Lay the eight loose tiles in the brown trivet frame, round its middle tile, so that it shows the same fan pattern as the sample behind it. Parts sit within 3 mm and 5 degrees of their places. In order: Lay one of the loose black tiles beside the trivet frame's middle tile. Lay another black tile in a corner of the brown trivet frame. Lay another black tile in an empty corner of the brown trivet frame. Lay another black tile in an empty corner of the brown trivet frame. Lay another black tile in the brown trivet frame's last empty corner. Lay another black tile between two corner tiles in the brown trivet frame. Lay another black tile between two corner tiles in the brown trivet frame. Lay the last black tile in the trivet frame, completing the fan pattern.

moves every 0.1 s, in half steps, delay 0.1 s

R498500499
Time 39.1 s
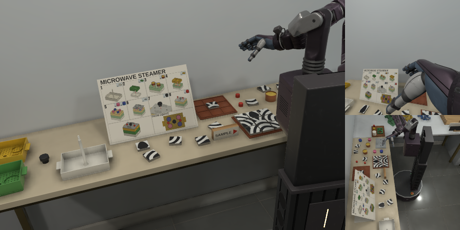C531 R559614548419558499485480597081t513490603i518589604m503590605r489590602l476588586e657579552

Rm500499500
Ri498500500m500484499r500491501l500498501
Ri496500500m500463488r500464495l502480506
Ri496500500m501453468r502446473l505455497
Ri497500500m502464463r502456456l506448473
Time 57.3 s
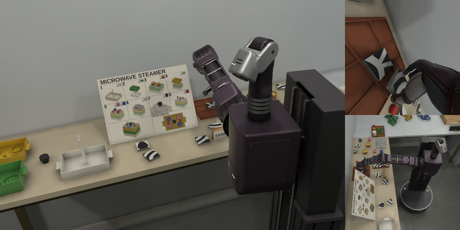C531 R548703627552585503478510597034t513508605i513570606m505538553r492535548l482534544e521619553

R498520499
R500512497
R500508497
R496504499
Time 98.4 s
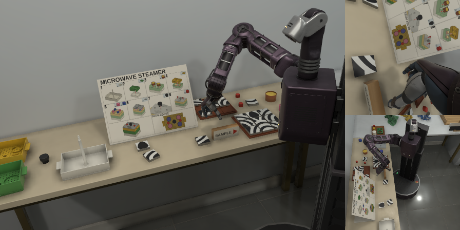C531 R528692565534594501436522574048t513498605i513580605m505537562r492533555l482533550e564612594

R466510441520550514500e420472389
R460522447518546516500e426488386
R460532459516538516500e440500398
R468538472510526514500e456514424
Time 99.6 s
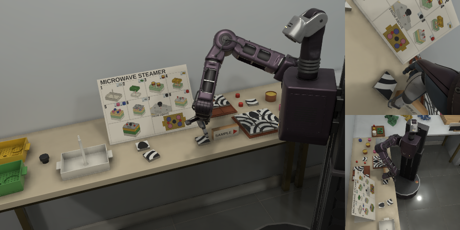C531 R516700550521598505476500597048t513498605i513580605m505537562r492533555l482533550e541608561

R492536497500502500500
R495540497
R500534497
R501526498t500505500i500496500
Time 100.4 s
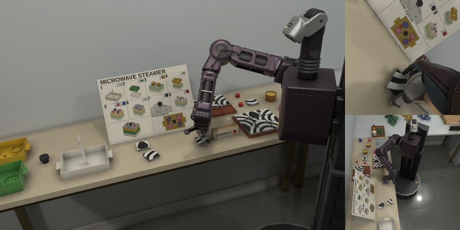C531 R514711550521598505477500597043t513502605i513577606m505537562r492533555l482533550e537617560

Rt500503500i500497500
Ri500497500
Rt500503500i500495500
hold
Rt500502500i500496500
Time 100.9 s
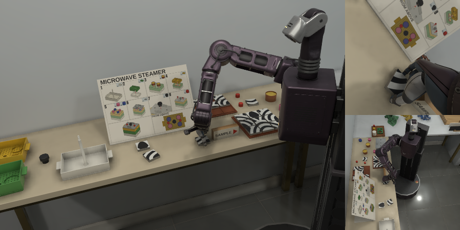C531 R514711550521598505477500597036t513506605i513572606m505537562r492533555l482533550e537617560

Rt500501500i500498500
Rt500505500i500494500m500500499r500501499l500500499
Rt500511499i501489499m500500497r500500497l500500498
Ri501489499
R501496498t500513499i501487499m500500497l501500498
R501478498m500500497r500500498l501501498
R501454498500498500500r500500498
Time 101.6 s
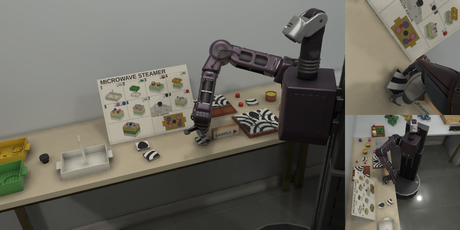C531 R514711550521598505477500597034t513507604i513569605m505537559r492533552l482533547e537617560

R504428508500492500500m500500497r500500498l500500498e526440511
R507412522499486502500e543424526
R514412546497472500500t501513499m500500498r500500498l500500498e562422551
R518426567496458502500m500500498r500501498e578432573
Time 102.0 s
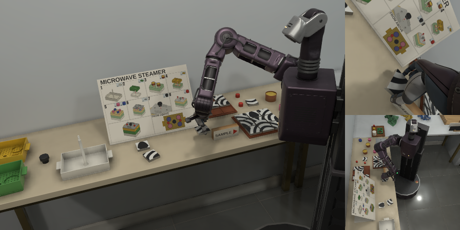C531 R515696553520598506470501595034t513507605i513569605m505537556r492533550l482533545e542606563

R526446585496448502500e591448589
R532468589494444501500e604480609
R539484589496440499500m500501498r500501499l500501499e619514626
R543496587496440499500e637548635
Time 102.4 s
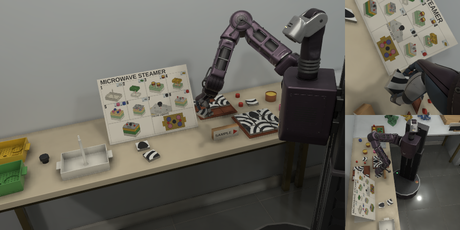C531 R520687570516598508437504578034t513507604i513570605m505537554r492534549l482534544e560596581

R546506584494440501500e655576628
R550514582494440501500e670600609
R554518580496440499500r499501499e674616580
R557522578497440498500e673624550
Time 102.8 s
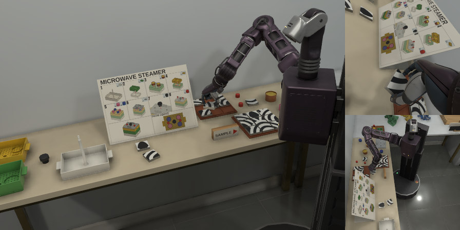C531 R529689588512599510411506545034t513507604i513570605m505538552r492535548l482535543e590610606

R561528576497440498500e663628520
R567534572497440498500
R566536566498440496500e612602484
R563538560498446496500e581566479
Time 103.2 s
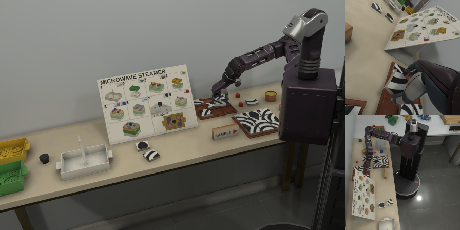C531 R542695603509599511400508505034t513507604i513570605m505538552r491536547l482535543e623635612

R554538548500456497500e552532483
R542534535500468497500e533510489
R520520517501482498500
hold
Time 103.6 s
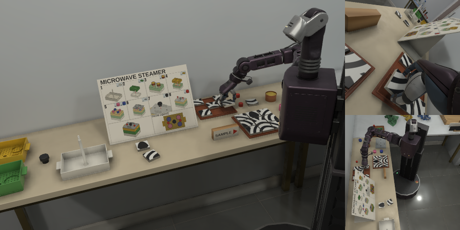C531 R552702612507599512403510477034t513507604i513570605m505538552r491536547l482535543e635644608

hold
hold
hold
R498508499
R497518500
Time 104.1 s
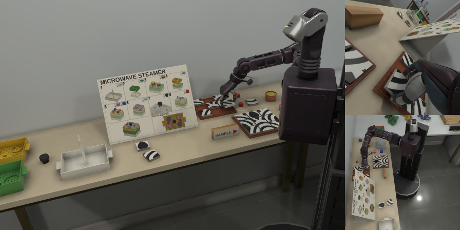C531 R552702613507599513403510476034t513507604i513570605m505538552r491536547l482535543e635643608

R498524499
R498520499
R500514497
R498510499
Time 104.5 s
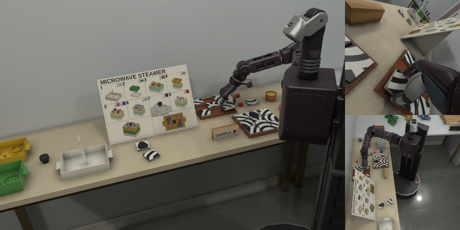C531 R552706613507599513403510476034t513507604i513570605m505538552r491536547l482535543e634643609

R494506501
R492502501502498501500
R498504499510498514500e514498498
R506508495514498525500t500510499i500490499
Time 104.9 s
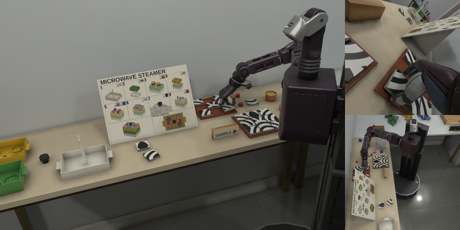C531 R551708613507599513404510476034t513507604i513570605m505538552r491536547l482535543e633642609

R509508494512500521500t500504500i500498500
Rt499500500i500502500
R500500497502500501500t500497500i501503500
Rt500495500i501505500
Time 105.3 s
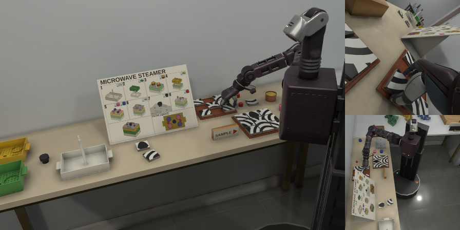C531 R552709613495598520403500476036t513506604i512571605m505538552r491536547l482535543e638643607

Rt500491500i500510500m500499504r500500503l500500501
Rt500493500i500509500m500498506r500499503l500498504
Rt500496500i500505500m500499506r500500504l500499503
Rm500500505r500500503
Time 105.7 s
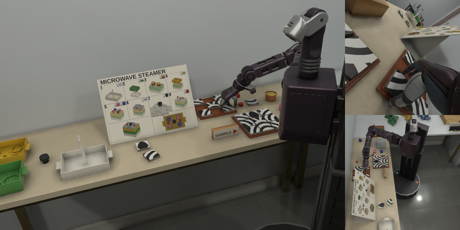C531 R552709613495598520403500475048t513498604i513580606m505537556r491535549l482534544e638643607

R498496499t500501500i500499500m500500504r500500503l501500501
R498492499m500500503l501500501
R500492497l500500501
R500496497r500500502l500500501
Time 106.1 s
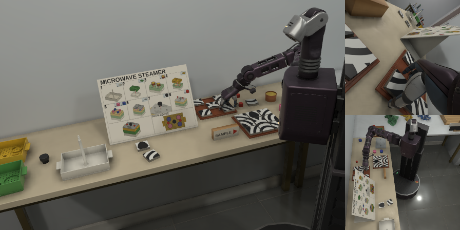C531 R552709613495598520403500475048t513498604i513580606m505536561r491535553l482533547e638643607

Rm500500501l500500501
Rl500500501
Rr500499501l500500501
hold
R500496497l501500501
R497480493
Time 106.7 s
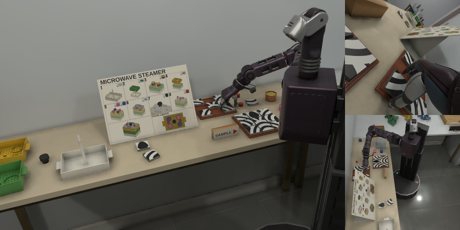C531 R552708613495598520403500475047t513498604i513580606m505536563r491534555l481533549e638643607

R492462487498502499500
R479456468495508497500
R468460448492512494500
R458466435489516492500
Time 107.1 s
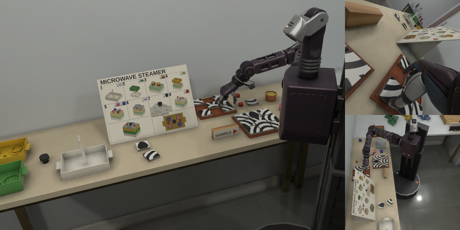C531 R549701609497598518402501479047t513498604i513580606m505536563r491534555l482533549e638643607

R453468432486516492500
R450470430486518492500
R445470429486520492500
R435470426481522492500
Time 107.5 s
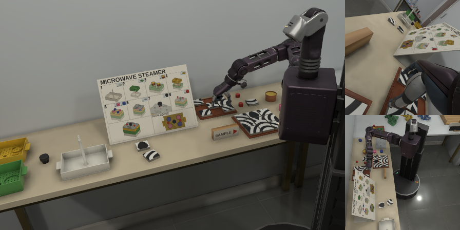C531 R540695595504599509401505490047t513498604i513580606m505536563r491534555l482533549e627639611

R425470427479526492500
R414472431477530494500
R405476437477536494500
R399482445481540496500
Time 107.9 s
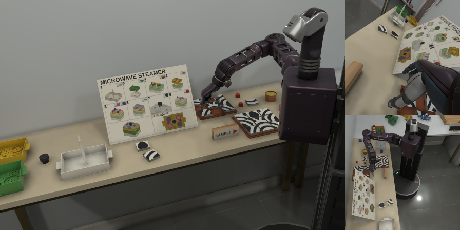C531 R525689581510599494401510508047t513498604i513580606m505536563r491534555l482533549e605632613

R396488450484544498500
R395494454489548502500e388484464
R393498458492550504500
R393504458495552507500
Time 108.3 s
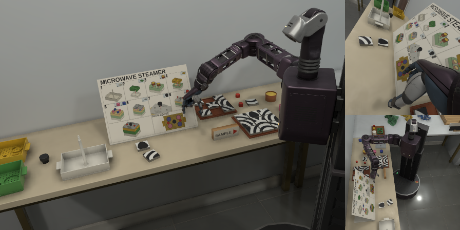C531 R503687571507598480408514537047t513498604i513580606m505536563r491534555l482533549e581628608

R398508457496552509500
R403514458498554513500
R405518457499556519500
R408524457499556522500e419528425
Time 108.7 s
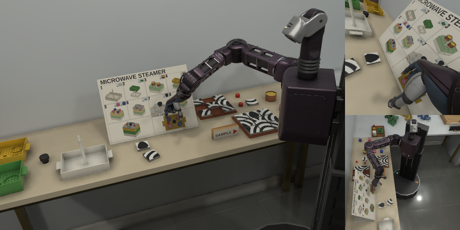C531 R482690562493597477427511568047t513498604i513580606m505536563r491534555l482533549e559630596

R412526454499554526500e421528414
R417532455497552528500
R423536460496548529500
R436534469497540525500
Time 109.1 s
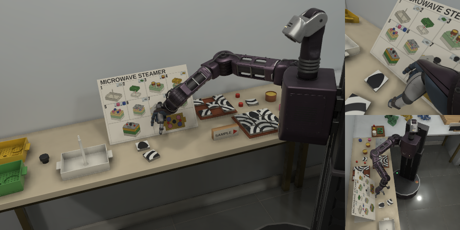C531 R463695553469593482456503590047t513498604i513580606m505536563r491534555l482533549e543636579

R455530477498530520500
R474520489499516512500
hold
hold
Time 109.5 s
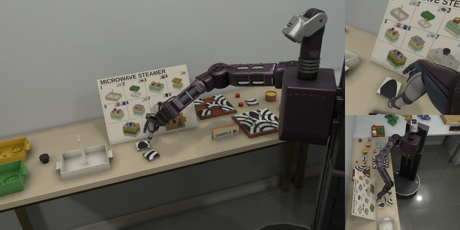C531 R454700549456589487472500596047t513498604i513580606m505536563r491534555l482533549e537644566

hold
hold
hold
R486512495
R473526490
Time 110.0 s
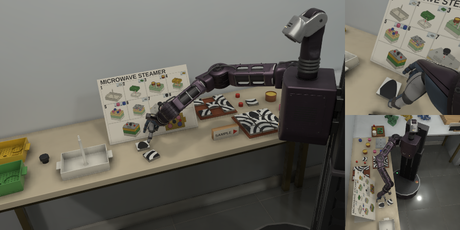C531 R454701549456589487472500596047t513498604i513580606m505536563r491534555l482533549e537644565

R471538489
R480540490
R491534496
R500524497t500504500i500496500
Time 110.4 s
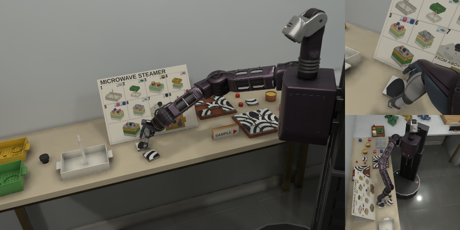C531 R449707548456589487472500596047t513498604i513580606m505536563r491534555l482533549e535650558

R503516500t500505501i500496501m500500499
R501512498t500505500i500497500m500501500
Rt500504500i500497500
Ri500499499
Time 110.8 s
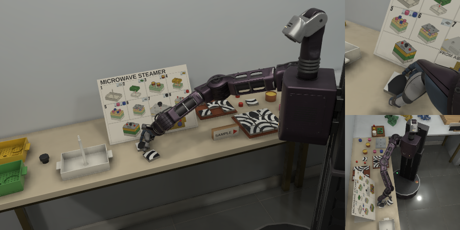C531 R449712548456589487472500596042t513502605i513577606m505536562r491534555l482533549e535653556

Rt499503500i499497500
Rt499504500i499496500m500499500
Ri500495500
hold
Rt500499500i501501500
Rt500504500i500497500m500500499
Rt500509500i500492500m500500498r500500498l500500499
R501496498t500512499i500488499m500500497l500500498
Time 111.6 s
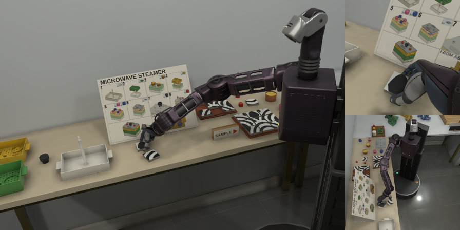C531 R449712548456589487472500596035t513507605i513572606m505536562r491534555l482533549e534653556

R501478498m500500497r500500497
R503454500t500513499i501488499m500500497l501500498e500464517
R510422503i502488499m500500497r500500498l501501498
R521404505r500500498
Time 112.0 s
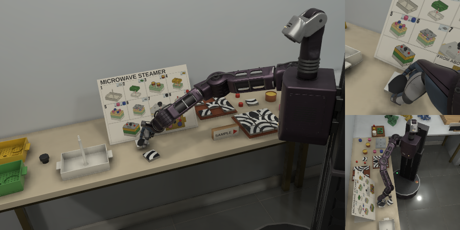C531 R449706548456589487472500596033t513508604i512571605m505536558r491534552l482533547e534650557

R538386512498500499500i501488499m500500497r500500498l500500498
R557382521
R575384529498500499500t501513499m500500497r500500498l500500498e542364565
R588396536497500498500e557334551
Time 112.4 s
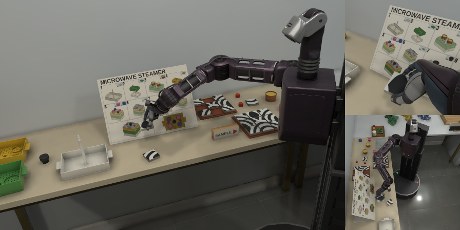C531 R457684551456589486472501596033t512508605i513570605m506536555r492534550l482534545e538637569

R600406546496502495500e574348548
R603416552497502493500m500501499r500501498l500501499e586396559
R606426558497502493500e594428567
R607434564496502495500e605436563
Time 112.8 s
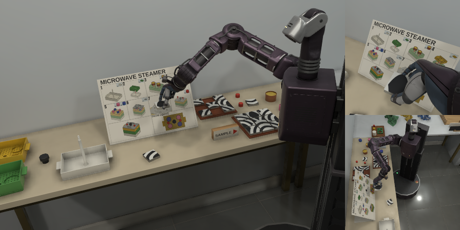C531 R477666561458590485473503596033t512508605i513570605m505537553r492534548l482535543e552608580

R608442569496500495500e615450562
R606448576496500495500e621472564
R604458584496502492500e624498567
R600468594496502492500e627518563
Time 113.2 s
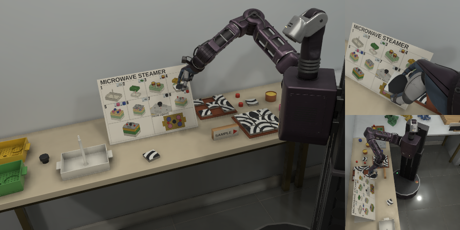C531 R498655575460590483473506596033t512508605i513570605m505537553r492535548l482535543e574599594

R593480601496502495500e625540559
R587490606496502495500e618556552
R576506613496502495500e606572544
R567522616495502494500
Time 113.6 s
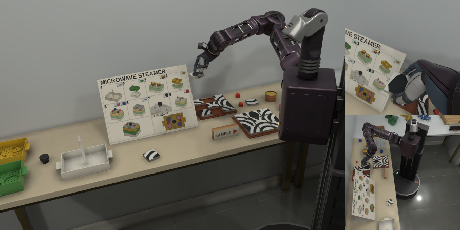C531 R516652596463591480475511596033t512508605i513570605m505537553r492535548l482535543e599606606

R556542618496502495500
R545556613496502495500
R533576605498502496500e536570511
R523592595498502496500e523568509
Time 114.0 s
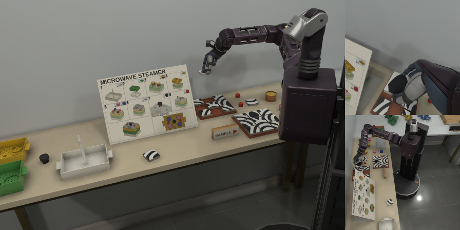C531 R527661620466591477476515596033t512508605i513570605m505537553r492535548l482535543e615621611

R515608579e513558507
R511616564500502497500
R506618543
R501610526
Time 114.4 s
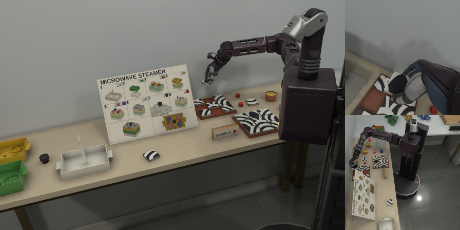C531 R530683636468592476478517596033t512508605i513570605m505537553r492535548l482535543e617632613

R500594510
R499572502t502513499r500501499
R500542497
hold
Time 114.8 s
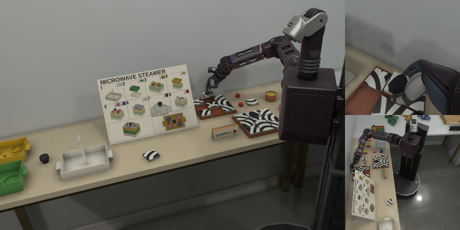C531 R531701639468592476478517596033t513508605i513570605m505537553r492535547l482535543e614636613

hold
hold
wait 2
R497496498
hold
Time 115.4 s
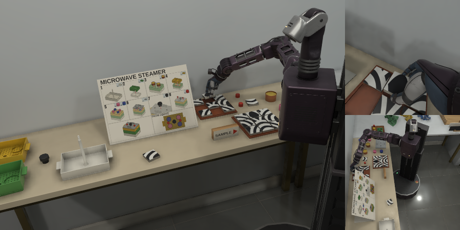C531 R531702639468592476478517596033t513508605i513570605m505537553r492535547l482535543e613636613

hold
hold
R501508498498500499500
R503518500
R503524500e494512501
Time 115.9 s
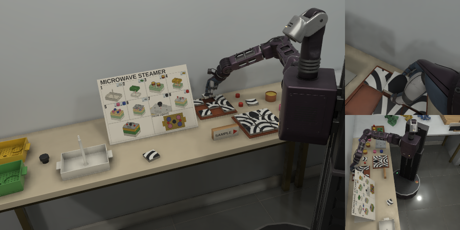C531 R530702639468592476478517596033t513508605i513570605m505537553r492535547l482535543e613636613

R501520498e496512502
R500514497e496510502
R498508499
R497504500
